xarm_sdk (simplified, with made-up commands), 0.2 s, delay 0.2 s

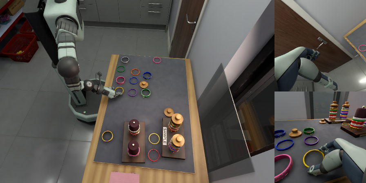R 299 -422 23, 58 44 -69, 61 -79 0, 37, tips 12 5 106, 13 72 108, 5 38 53, -9 36 47. L 499 8 432, 0 0 -100, -100 0 0, 81, tips 13 10 103, 18 -89 104, 3 -89 105, -11 -90 102. Base. Camera 312 -1023 893, 11 55 -83, 98 -18 1
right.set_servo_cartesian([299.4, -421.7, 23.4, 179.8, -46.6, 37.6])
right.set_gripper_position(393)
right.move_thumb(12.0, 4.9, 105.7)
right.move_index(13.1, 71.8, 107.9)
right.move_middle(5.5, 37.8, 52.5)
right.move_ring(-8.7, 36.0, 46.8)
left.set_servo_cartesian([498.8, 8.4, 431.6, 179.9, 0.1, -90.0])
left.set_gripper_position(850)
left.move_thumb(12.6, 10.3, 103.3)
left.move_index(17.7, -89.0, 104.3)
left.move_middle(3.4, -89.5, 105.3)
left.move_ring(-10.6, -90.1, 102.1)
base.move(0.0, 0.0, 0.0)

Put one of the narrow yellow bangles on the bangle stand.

right.set_servo_cartesian([303.4, -475.6, 74.9, 179.7, -46.8, 34.7])
right.set_gripper_position(236)
right.move_thumb(12.4, 10.0, 105.6)
right.move_index(12.9, 71.0, 107.7)
right.move_middle(5.5, 37.8, 52.4)
right.move_ring(-8.7, 36.0, 46.7)
left.set_servo_cartesian([498.8, 8.9, 432.0, 180.0, 0.1, -90.0])
base.move(0.1, -0.1, 0.0)
